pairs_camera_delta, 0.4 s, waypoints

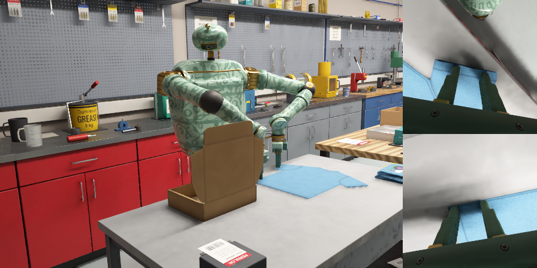R 252 198 1622, 4 98 20, 76 -15 63, 34. L 389 153 1817, 4 98 18, 30 -19 94, 32. Base. Camera 525, -4 -98 -19

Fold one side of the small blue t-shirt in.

R: position x=+0 y=+3 z=+0 rotation rx=-0.1 ry=+0.0 rz=-0.1 grip=+1 | L: position x=+0 y=+4 z=+1 grip=+2
